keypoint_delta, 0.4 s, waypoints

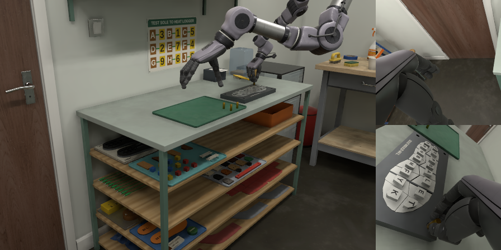R 424 482 2110, 2 100 -1, -79 1 -61, 4, tips 15 35 124, 21 54 126, 5 55 125, -12 42 59, -28 39 53. L 48 256 1063, 0 100 0, 100 0 5, 96, tips 15 12 123, 26 -105 124, 5 -106 125, -16 -106 122, -40 -102 103. Base. Camera 1389, 0 35 94, 100 -1 0

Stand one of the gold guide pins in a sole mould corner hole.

R500504500495500497502499503t500506498i500497499m500498499r500500500l500500500 L500500500t500500500 B500500500
